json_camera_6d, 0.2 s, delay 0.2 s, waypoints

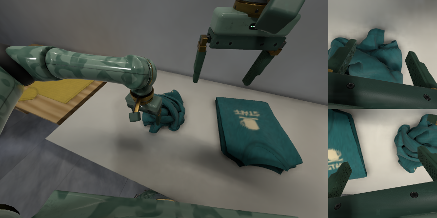R 137 -74 259, 0 62 78, -100 -7 5, 110. L -66 38 440, -1 62 78, -94 -28 21, 82. Base. Camera 486, 0 -62 -78
{"right": {"position": [0.137, -0.074, 0.259], "rotation": [-0.084, 0.780, -0.620, -0.996, -0.065, 0.052], "gripper": 0.110}, "left": {"position": [-0.066, 0.038, 0.440], "rotation": [-0.348, 0.731, -0.586, -0.937, -0.276, 0.213], "gripper": 0.082}, "base": [0.000, 0.000, 0.000]}

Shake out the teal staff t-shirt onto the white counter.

{"right": {"position": [0.137, -0.074, 0.259], "rotation": [-0.084, 0.780, -0.620, -0.996, -0.066, 0.052], "gripper": 0.110}, "left": {"position": [-0.064, 0.043, 0.446], "rotation": [-0.351, 0.733, -0.583, -0.936, -0.277, 0.216], "gripper": 0.079}, "base": [0.000, 0.000, 0.000]}
